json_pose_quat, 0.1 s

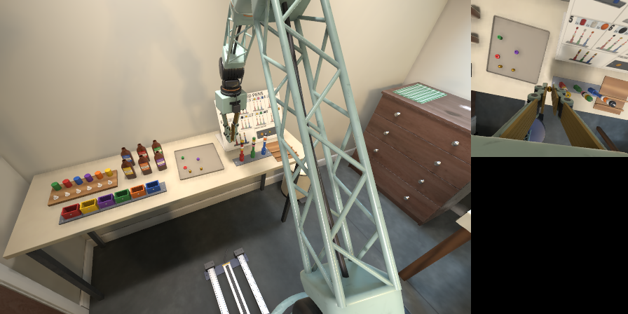R 849 -125 178, 1 1 -100, 8 -100 -1, 13. Camera 57 178 803, 69 -28 -67, -38 -92 0
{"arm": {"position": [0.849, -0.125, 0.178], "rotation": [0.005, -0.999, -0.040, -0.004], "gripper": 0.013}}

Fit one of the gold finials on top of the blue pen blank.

{"arm": {"position": [0.847, -0.180, 0.191], "rotation": [0.001, -0.998, -0.066, -0.002], "gripper": 0.008}}
